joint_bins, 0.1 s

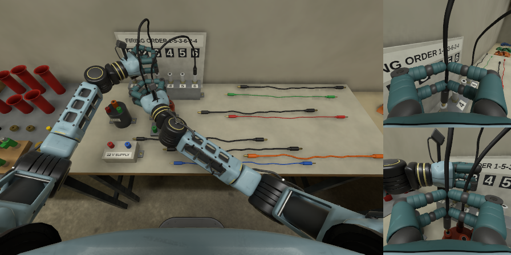R joints 25 -2 -56 89 -48 -32 154, 556 163 179, 87 49 0, 49 -87 0, 1, tips 19 -8 109, 19 9 109, -19 9 109, -19 -8 109. L joints 36 27 -25 72 115 -39 13, 683 130 206, 64 -77 0, -77 -64 0, 0, tips 19 8 109, 19 -9 109, -19 -6 108, -19 7 108. Torso joints 735. Base. Head 0 57. Camera 124 2 572, 54 0 -84, 0 -100 0

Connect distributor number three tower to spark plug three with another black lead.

128 129 128 129 128 128 128 0 128 128 128 128 128 128 128 128 128 128 128 128 128 128 128 129 128 128 129 0 128 128 128 128 128 128 128 128 128 128 128 128 128 128 128 128 128 128
